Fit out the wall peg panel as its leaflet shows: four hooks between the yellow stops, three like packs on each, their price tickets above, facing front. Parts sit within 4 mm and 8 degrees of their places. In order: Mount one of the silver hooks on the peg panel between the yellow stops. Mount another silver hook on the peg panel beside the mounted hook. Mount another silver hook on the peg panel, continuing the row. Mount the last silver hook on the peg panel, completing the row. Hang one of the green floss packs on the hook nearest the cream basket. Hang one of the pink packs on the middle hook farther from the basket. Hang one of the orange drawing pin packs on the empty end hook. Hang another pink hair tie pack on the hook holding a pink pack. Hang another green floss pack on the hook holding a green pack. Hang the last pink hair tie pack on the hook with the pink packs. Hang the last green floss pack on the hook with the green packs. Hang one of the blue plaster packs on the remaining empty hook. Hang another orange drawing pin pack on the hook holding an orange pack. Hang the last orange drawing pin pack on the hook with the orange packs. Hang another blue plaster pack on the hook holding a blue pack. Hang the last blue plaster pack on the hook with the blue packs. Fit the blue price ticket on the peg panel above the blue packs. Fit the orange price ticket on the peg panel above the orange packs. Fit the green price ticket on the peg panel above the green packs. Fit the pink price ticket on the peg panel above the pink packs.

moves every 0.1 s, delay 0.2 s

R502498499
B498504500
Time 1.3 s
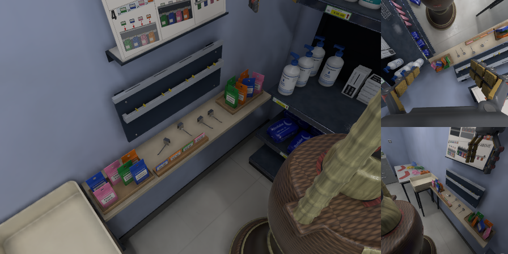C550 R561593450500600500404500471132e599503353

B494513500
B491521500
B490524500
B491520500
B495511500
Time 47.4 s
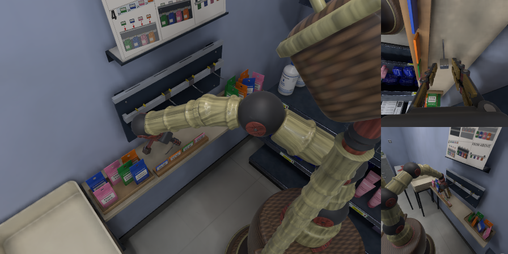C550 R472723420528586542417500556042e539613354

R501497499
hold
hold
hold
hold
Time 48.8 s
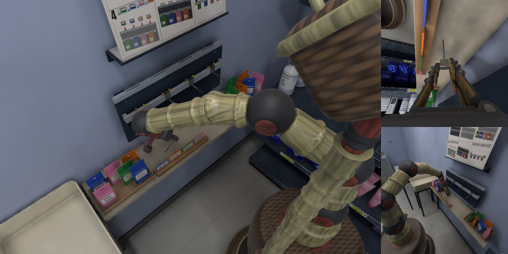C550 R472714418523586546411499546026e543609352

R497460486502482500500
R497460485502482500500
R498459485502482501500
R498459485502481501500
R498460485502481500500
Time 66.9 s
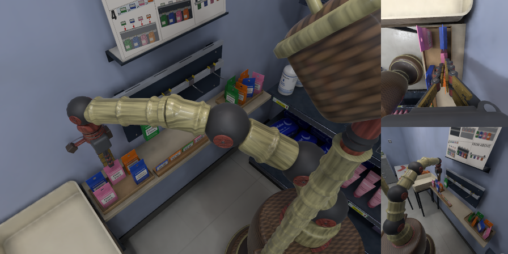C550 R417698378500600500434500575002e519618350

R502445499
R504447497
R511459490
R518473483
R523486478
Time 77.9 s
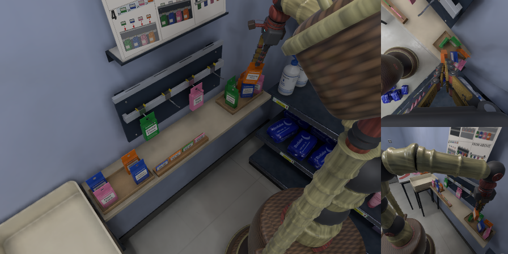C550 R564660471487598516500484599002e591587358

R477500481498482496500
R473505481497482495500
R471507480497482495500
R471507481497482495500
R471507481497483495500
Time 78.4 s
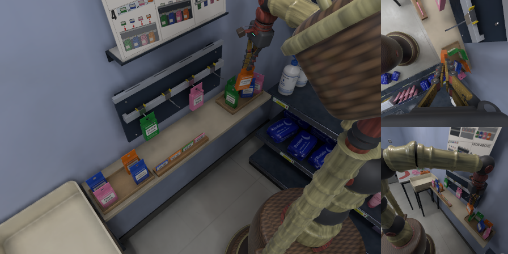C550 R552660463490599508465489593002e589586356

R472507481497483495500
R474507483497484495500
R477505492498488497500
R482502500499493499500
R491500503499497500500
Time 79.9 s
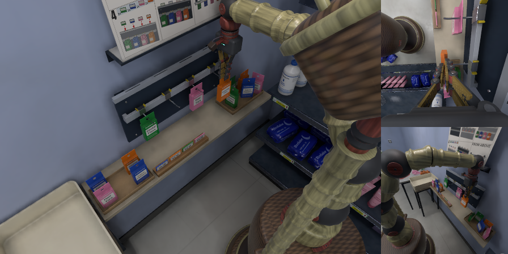C550 R528666459499600500435499576002e578589364

R489498512507500507500
R491499511506500506500
R494500508505500505500
R497499504
hold
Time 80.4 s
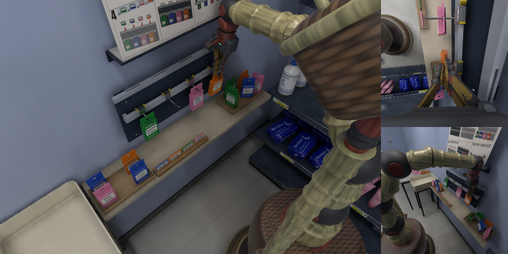C550 R522667466490599511435485575002e578590365

hold
hold
R501500499500500500510
R501500499500500500503
hold
hold
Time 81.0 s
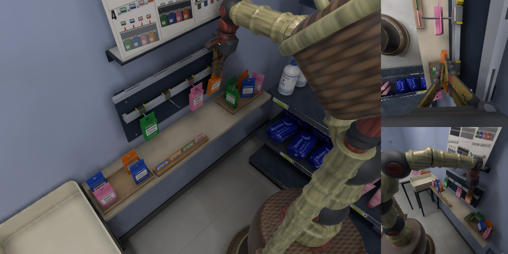C550 R522667467488598513436483575002e578590364

R502498500
hold
hold
hold
R503489498
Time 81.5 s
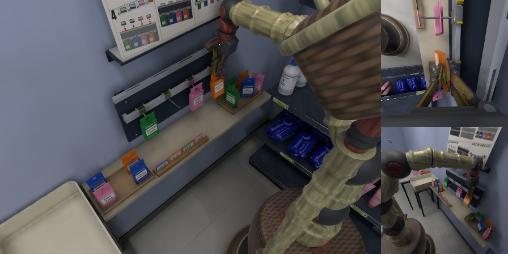C550 R522667467488598513436483575008e578590364

R506481498500502500507
R512483501499508500500
R519491504498514500500
R522497508498516500500
R523499509498517500500
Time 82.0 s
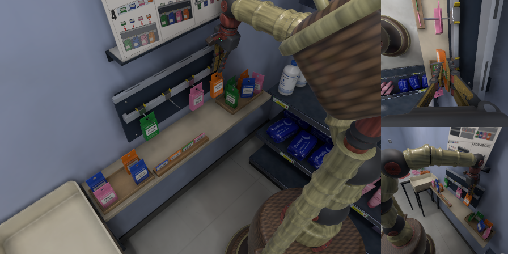C550 R524662466489599513440483578008e579589363

R524502510497518500500
R524504513497518499500
R525507516497518499500
R525510519498517499500
R526513521498517499500
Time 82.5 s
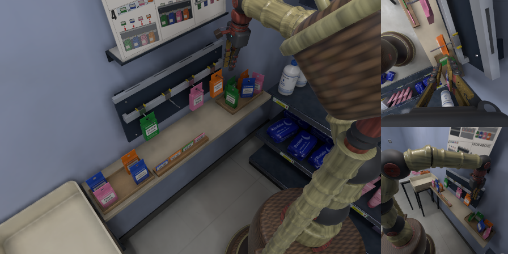C550 R536663471493599511468487594015e581589366

R527514523498518500500
R527516524498518500500
R527516525498517499500
R527516525498517499500
R527516524498518499500
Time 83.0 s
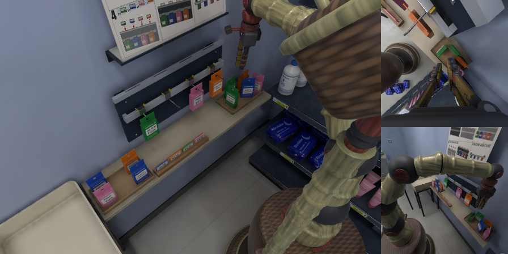C550 R551671482496600508501492600015e583593376

R527516524498518499500
R527516524498517499500
R527516525498517500500
R526517524498517500500
R523519521499516499500
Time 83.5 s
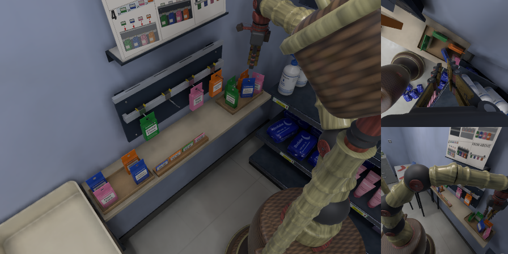C550 R566680495499600503533497594015e585600390

R519522517499512499500
R511521509500507500500
R504518503500503500500
R501509499
hold
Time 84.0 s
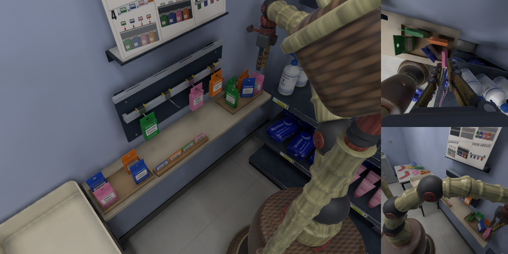C550 R577691505500600499555501584015e588608401

hold
hold
hold
hold
R499499498
hold
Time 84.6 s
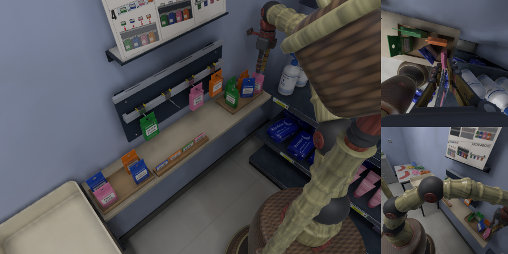C550 R578695505500600500556500583015e588609401

hold
R501498499
hold
R501501499500501500500
R502507498501502500500
R503511498501502500485
R502510499
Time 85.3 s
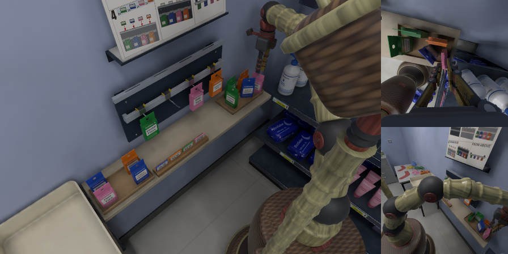C550 R577695505500600500556500583015e588609401

R501507499
hold
hold
hold
hold
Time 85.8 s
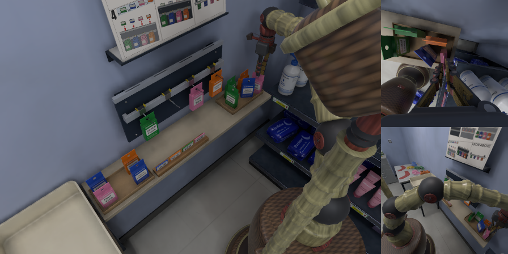C550 R578700505500600500558500582002e589609401

hold
hold
R500488499
R500475499
R500459499
R500450498
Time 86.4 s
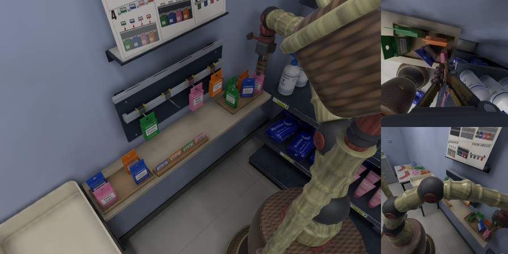C550 R578700505500600500558500582002e589609401

R500445498
R499446496500498500500
R496457488501495501500
R491470479502492501500
R489481473503490502500
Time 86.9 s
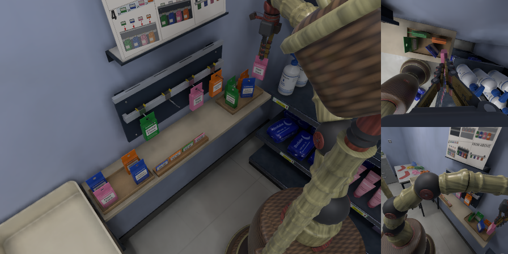C550 R578673504500600501557499582002e589604398

R488487471504489502500
R488491470504488502500
R487491469503488502500
R487491468503488502500
R486490467504487502500
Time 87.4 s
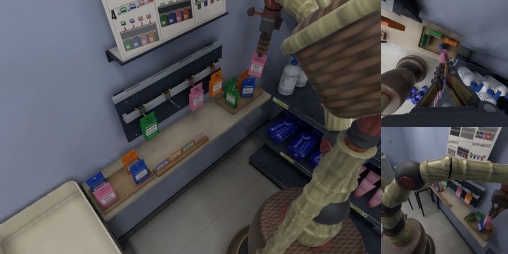C550 R571664491497600507540494591002e588594381

R486489465504486502500
R485489464504486503500
R482490462504484502500
R479492460503483502500
R474493460502482501500
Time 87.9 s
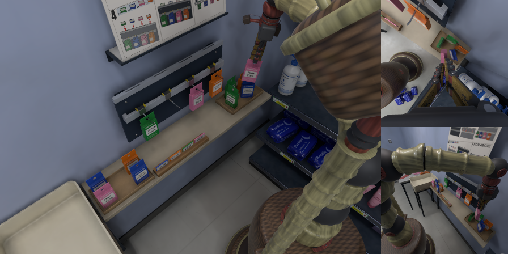C550 R561659474491599514517487598002e590587361

R471497462501481499500
R467501466499481497500
R465504469498481496500
R463506471497482496500
R463508472496482495500
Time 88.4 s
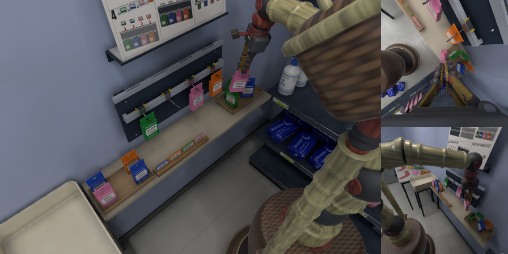C550 R545657454487598514483484597002e590584346

R463508473496482494500
R463508473496482495500
R463508473496482495500
R465507476497483495500
R471505487498488497500
